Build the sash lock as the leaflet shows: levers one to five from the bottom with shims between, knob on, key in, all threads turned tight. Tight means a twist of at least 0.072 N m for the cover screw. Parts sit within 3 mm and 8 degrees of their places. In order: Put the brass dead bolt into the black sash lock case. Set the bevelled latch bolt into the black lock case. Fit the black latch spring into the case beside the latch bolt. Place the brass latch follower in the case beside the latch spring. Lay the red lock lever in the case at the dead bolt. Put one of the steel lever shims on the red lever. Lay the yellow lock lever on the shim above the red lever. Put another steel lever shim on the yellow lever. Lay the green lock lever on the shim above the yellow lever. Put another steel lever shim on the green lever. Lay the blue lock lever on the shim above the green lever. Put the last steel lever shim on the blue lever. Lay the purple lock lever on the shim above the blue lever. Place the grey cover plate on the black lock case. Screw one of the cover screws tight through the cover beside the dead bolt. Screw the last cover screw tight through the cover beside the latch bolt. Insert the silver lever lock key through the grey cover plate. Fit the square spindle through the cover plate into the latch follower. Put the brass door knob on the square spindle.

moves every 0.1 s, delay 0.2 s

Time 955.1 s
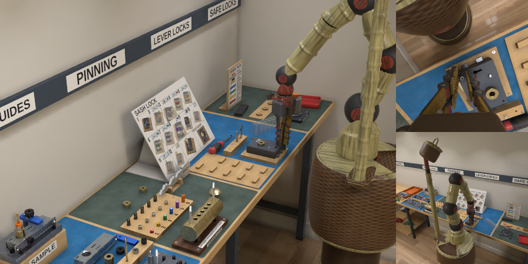C525 R586767794500600500422500437017e645616766

hold
hold
hold
hold
hold
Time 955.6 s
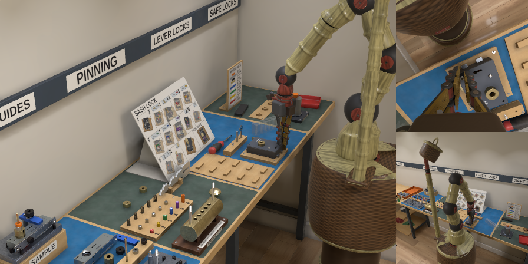C525 R586768794500600500422500437008e645617766

R501499500500504500500
R500499499500524500500
R499499499500547500500
R498499499499560500500
R498499500499562500500e498502500
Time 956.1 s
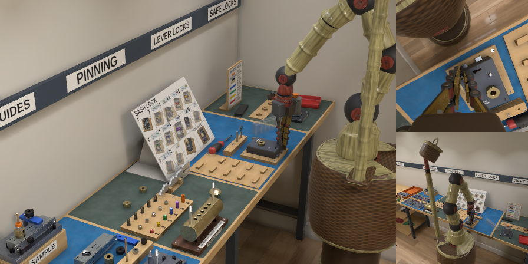C525 R586768794500600501406500465007e645617766

R498499501499562500500
R498499501500562500500
R498499502500563500500
R499499502500563501500
R500499503500563501500
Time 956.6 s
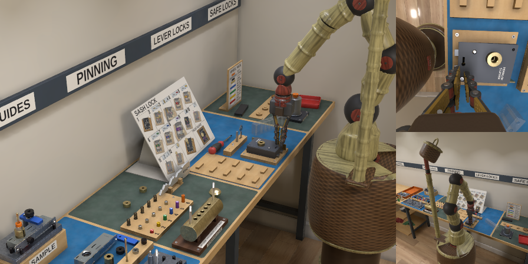C525 R584768794500600500419500559007e644617767

R500499503500562501500
R501499504499562500500
R501499504499563500500
R502498503500563500500
R503498503500562500500
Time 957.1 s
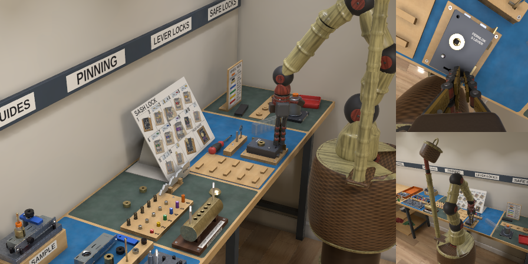C525 R584768796500600500527500596007e643617767

R504498503500563500500
R504498502500563500500
R504498501500563500500
R505498501500563500500
R505498500500563500500
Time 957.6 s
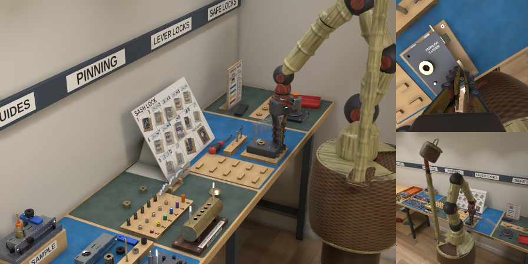C525 R585768797500600500598500519008e644617767

R505498499500563500500
R504498498500562501500
R504498498499562501500
R503498497499563500500
R503498497499559500500
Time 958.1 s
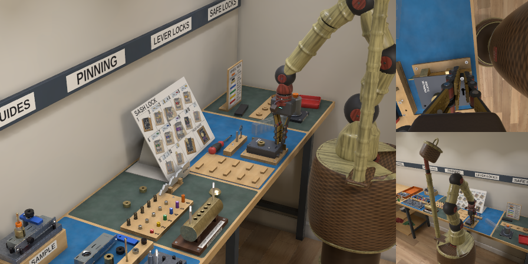C525 R586768797500600500562500421007e645617766

R502498498500538500500
R502498499500516500500
hold
hold
R502498500500500500510
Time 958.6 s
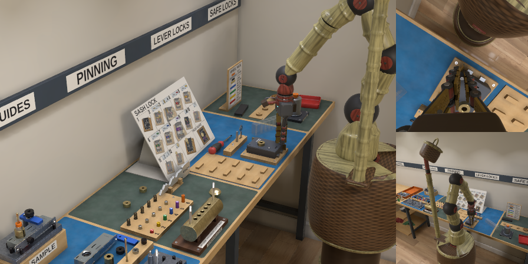C525 R587768796500600500510500400007e646617766

hold
hold
hold
hold
hold
R501499501500495500500
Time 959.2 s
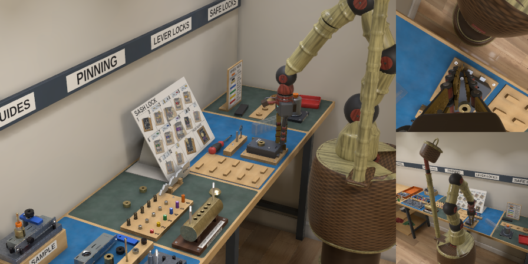C525 R587767796500600500510500400016e646617766

R500498502500475500500
R500497503500453500500
R499497503500441500500
R499498503500438500500
R499499502500437500500
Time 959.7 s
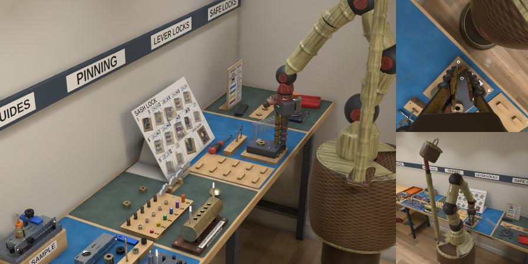C525 R586767796500600500551500414018e646617766

R498499502500437500500
R498498501500438500500
R498498500500438500500
R498499500500438501500
R498499499500437501500
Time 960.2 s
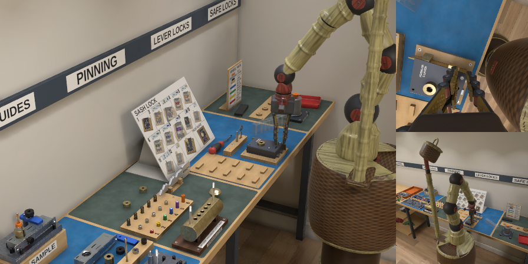C525 R585767797500600500599500517018e644617767

R499499498501437500500
R499499497501438500500
R500499497500438500500
R500498498500438500500
R501498498500437500500
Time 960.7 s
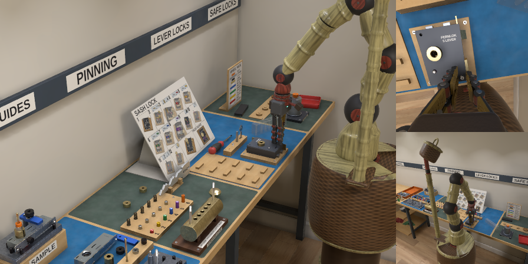C525 R584767796500600500529500596018e644617767

R502499497500437500500
R503499497500438500500
R504499497501438500500
R504498498501438501500
R504498499500438500500
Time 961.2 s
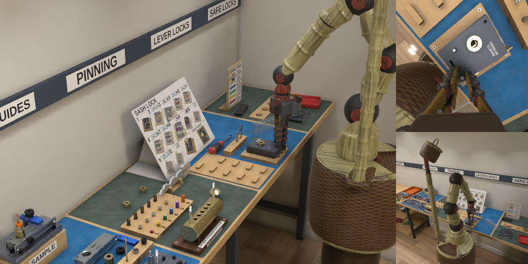C525 R584767795500600500436500577018e644617766

R504498500500438500500
R504499500500437500500
R505499501500437500500
R505499501500442500500
R503499501500462500500
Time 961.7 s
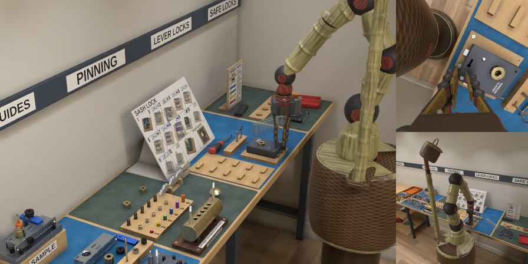C525 R585767794500600500403500477018e646617766

hold
R501498501500497500500
hold
hold
R502501500
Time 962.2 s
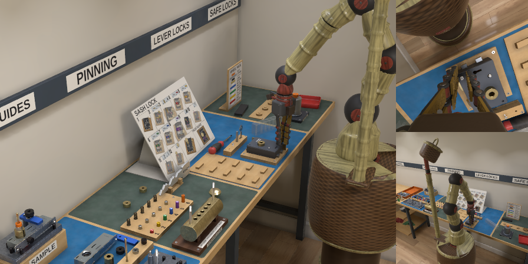C525 R586767794500600500422500437018e646617766

R502503501500501501482
hold
R501500501
hold
hold
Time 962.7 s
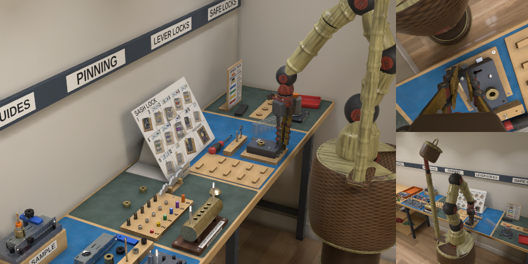C525 R586767794500600500422500438017e646617766

hold
hold
R502499501500500500500
hold
hold
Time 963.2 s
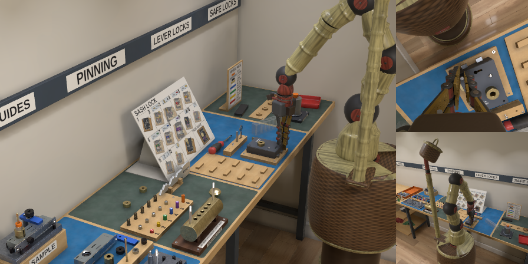C525 R586768794500600500422500438008e645617766

R501499501500504500500
R500499500500525500500
R499499500500547500500
R498499500500559500500
R498499501499562500500
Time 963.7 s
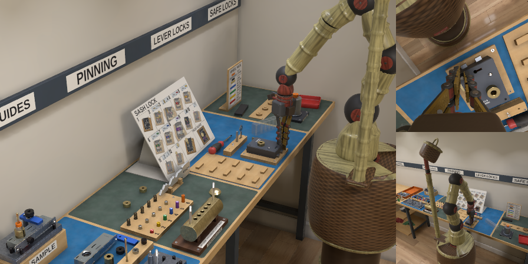C525 R586768794500600500406500466007e645617766

R498499501499563500500
R498499502500563500500
R499499503500563500500
R499499503500563500500
R500499504500563500500
